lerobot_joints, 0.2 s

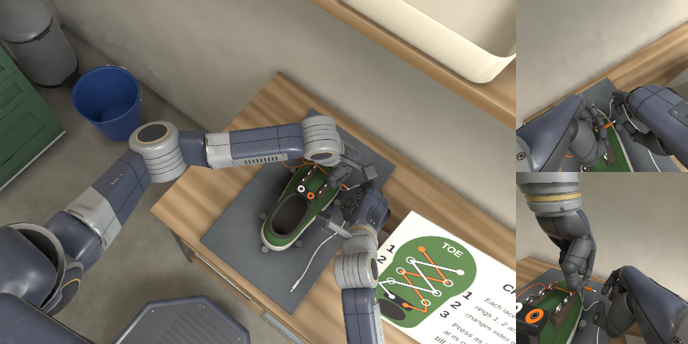R joints 46 49 -83 96 14 -46 66, 605 -91 113, 35 38 -86, 93 -10 34, 4, tips 17 33 106, 18 61 108, 6 43 74, -10 41 66, -22 40 59. L joints 5 72 -66 58 56 -75 48, 605 -48 126, -27 -23 -93, -96 10 26, 0, tips 18 -36 106, 19 -52 108, 7 -45 63, -10 -41 56, -22 -41 51. Torso joints 565. Base. Camera 197 -62 1011, 32 18 -93, 62 -78 6
{"right_j1.pos": 46.1, "right_j2.pos": 49.0, "right_j3.pos": -83.2, "right_j4.pos": 96.0, "right_j5.pos": 14.3, "right_j6.pos": -46.3, "right_j7.pos": 66.2, "right_grip.pos": 4, "right_thumb_x.pos": 17.3, "right_thumb_y.pos": 32.9, "right_thumb_z.pos": 106.2, "right_index_x.pos": 18.5, "right_index_y.pos": 61.2, "right_index_z.pos": 107.7, "right_middle_x.pos": 6.5, "right_middle_y.pos": 43.3, "right_middle_z.pos": 73.8, "right_ring_x.pos": -9.8, "right_ring_y.pos": 40.6, "right_ring_z.pos": 66.0, "right_little_x.pos": -21.9, "right_little_y.pos": 39.6, "right_little_z.pos": 59.0, "left_j1.pos": 5.1, "left_j2.pos": 72.0, "left_j3.pos": -65.7, "left_j4.pos": 58.4, "left_j5.pos": 55.7, "left_j6.pos": -74.5, "left_j7.pos": 48.1, "left_grip.pos": 0, "left_thumb_x.pos": 17.7, "left_thumb_y.pos": -36.3, "left_thumb_z.pos": 106.1, "left_index_x.pos": 19.0, "left_index_y.pos": -52.3, "left_index_z.pos": 107.9, "left_middle_x.pos": 6.5, "left_middle_y.pos": -45.1, "left_middle_z.pos": 62.9, "left_ring_x.pos": -10.3, "left_ring_y.pos": -41.3, "left_ring_z.pos": 56.4, "left_little_x.pos": -21.8, "left_little_y.pos": -41.4, "left_little_z.pos": 51.3, "t1.pos": 565.3, "forward.pos": 0.0, "left.pos": 0.0, "turn_left.pos": 0.0}

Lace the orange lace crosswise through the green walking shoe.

{"right_j1.pos": 46.3, "right_j2.pos": 50.4, "right_j3.pos": -83.0, "right_j4.pos": 96.6, "right_j5.pos": 16.1, "right_j6.pos": -47.5, "right_j7.pos": 65.6, "right_grip.pos": 4, "right_thumb_x.pos": 17.4, "right_thumb_y.pos": 33.0, "right_thumb_z.pos": 106.2, "right_index_x.pos": 18.4, "right_index_y.pos": 61.1, "right_index_z.pos": 107.6, "right_middle_x.pos": 6.5, "right_middle_y.pos": 43.3, "right_middle_z.pos": 74.0, "right_ring_x.pos": -10.1, "right_ring_y.pos": 40.8, "right_ring_z.pos": 65.5, "right_little_x.pos": -20.9, "right_little_y.pos": 38.6, "right_little_z.pos": 59.8, "left_j1.pos": 11.1, "left_j2.pos": 73.5, "left_j3.pos": -66.9, "left_j4.pos": 68.1, "left_j5.pos": 53.0, "left_j6.pos": -74.1, "left_j7.pos": 51.9, "left_grip.pos": 0, "left_thumb_x.pos": 18.5, "left_thumb_y.pos": -42.4, "left_thumb_z.pos": 103.0, "left_index_x.pos": 20.1, "left_index_y.pos": -46.6, "left_index_z.pos": 104.6, "left_middle_x.pos": 6.5, "left_middle_y.pos": -45.1, "left_middle_z.pos": 62.8, "left_ring_x.pos": -10.2, "left_ring_y.pos": -43.2, "left_ring_z.pos": 55.5, "left_little_x.pos": -21.2, "left_little_y.pos": -40.7, "left_little_z.pos": 51.4, "t1.pos": 565.7, "forward.pos": 0.0, "left.pos": -0.1, "turn_left.pos": 0.0}
